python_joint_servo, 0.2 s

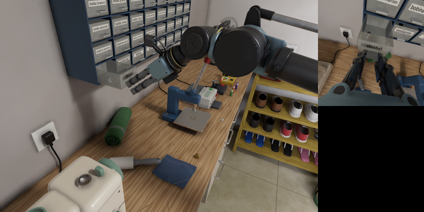R joints -49 -10 80 7 40 -10, 673 499 357, 44 63 -64, 82 -57 0, 31. Camera 84 489 646, 84 -9 -54, -9 -100 2
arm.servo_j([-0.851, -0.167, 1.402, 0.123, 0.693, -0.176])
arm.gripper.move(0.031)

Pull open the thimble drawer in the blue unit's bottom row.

arm.servo_j([-0.848, -0.171, 1.400, 0.129, 0.696, -0.191])
arm.gripper.move(0.025)
